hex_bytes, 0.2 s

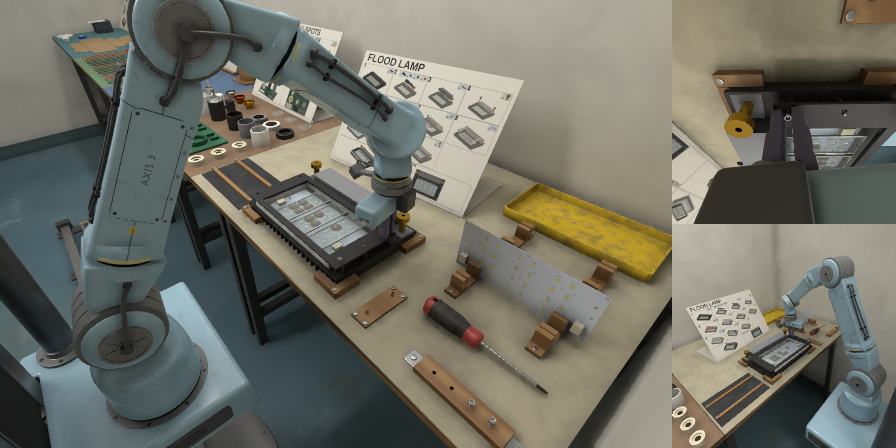R 86 435 550, 0 100 0, -64 0 -77, 8. Base. Camera 499, -2 61 79, 100 3 0

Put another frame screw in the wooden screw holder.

7F78047C0800800800FFF800800800
